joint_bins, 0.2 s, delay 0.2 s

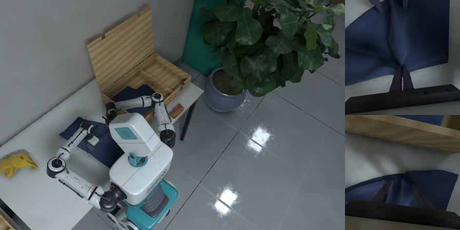R joints 81 43 -83 103 -97 92 146, 458 -190 822, 0 0 -100, -100 -6 0, 66. L joints 101 13 -104 90 101 -79 -13, 447 15 846, -1 1 -100, -100 -5 1, 5. Torso joints 285. Base. Camera -321 504 2528, 26 -52 -82, -78 -61 13

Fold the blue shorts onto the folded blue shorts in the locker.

128 128 128 128 128 128 128 132 128 128 128 128 128 128 128 0 128 128 128 128
